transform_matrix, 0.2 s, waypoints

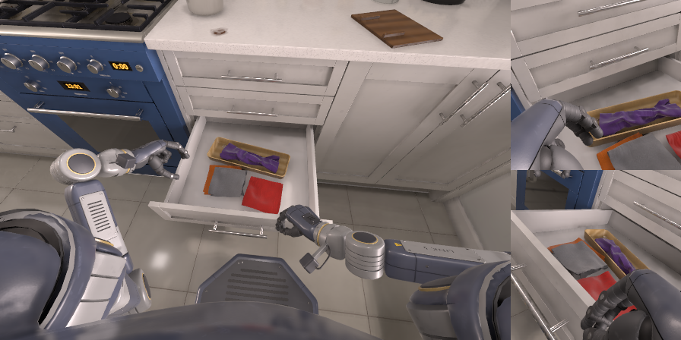R 271 -56 130, -3 36 -93, 86 48 15, 0, tips 15 44 124, 23 52 125, 6 52 125, -10 40 65, -22 39 59. L 406 268 216, 7 -48 -87, -99 10 -14, 55, tips 14 -12 124, 23 -82 126, 6 -82 126, -10 -40 66, -22 -39 59. Base. Head 6 57. Camera 101 7 704, 54 5 -84, 10 -100 0
right matrix: -0.503 0.864 -0.033 0.271 0.801 0.480 0.358 -0.056 0.325 0.153 -0.933 0.130; gripper: 0.000; thumb: 0.015 0.044 0.124; index: 0.023 0.052 0.125; middle: 0.006 0.052 0.125; ring: -0.010 0.040 0.065; little: -0.022 0.039 0.059
left matrix: -0.154 -0.985 0.071 0.406 -0.871 0.102 -0.480 0.268 0.466 -0.136 -0.874 0.216; gripper: 0.055; thumb: 0.014 -0.012 0.124; index: 0.023 -0.082 0.126; middle: 0.006 -0.082 0.126; ring: -0.010 -0.040 0.066; little: -0.022 -0.039 0.059
base: 0.000 0.000 0.000
head: 0.098 0.999

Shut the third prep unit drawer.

right matrix: -0.459 0.884 -0.089 0.265 0.821 0.460 0.337 -0.060 0.339 0.082 -0.937 0.119; thumb: 0.015 0.051 0.121; index: 0.022 0.048 0.123; middle: 0.005 0.048 0.123; ring: -0.010 0.040 0.062; little: -0.021 0.040 0.056
left matrix: -0.155 -0.985 0.071 0.406 -0.871 0.102 -0.480 0.268 0.466 -0.136 -0.874 0.216; thumb: 0.015 -0.012 0.124; ring: -0.010 -0.040 0.067; little: -0.021 -0.040 0.059
